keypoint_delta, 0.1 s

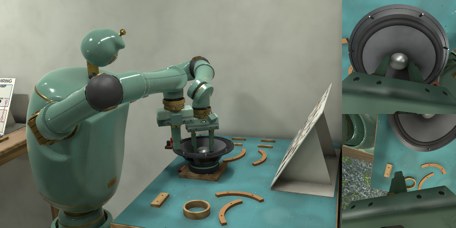R -12 451 1251, 0 100 -1, 99 0 14, 0. L 80 525 1403, 0 100 0, -99 0 -14, 49. Base. Camera 616, -2 27 96, 100 7 0

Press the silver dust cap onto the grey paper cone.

R500500500 L499504500510501501491501499 B500500500
